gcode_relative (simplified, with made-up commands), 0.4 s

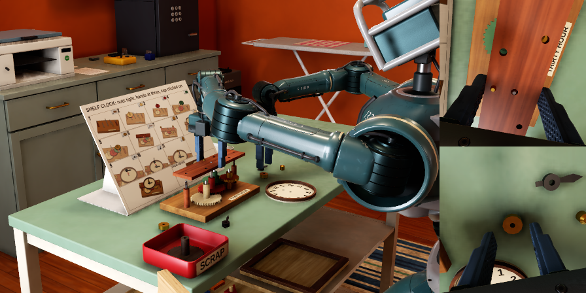R 480 -225 49, 0 0 -100, -11 -99 0, 39. L 538 0 115, 0 0 -100, -99 14 0, 59. Base. Camera -140 1253 604, 44 -85 -30, -89 -46 0

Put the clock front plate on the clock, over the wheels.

T2 G91 G1 X-0.2 Y-0.3 Z-16.0 A0.0 B0.0 C0.0 S49.7
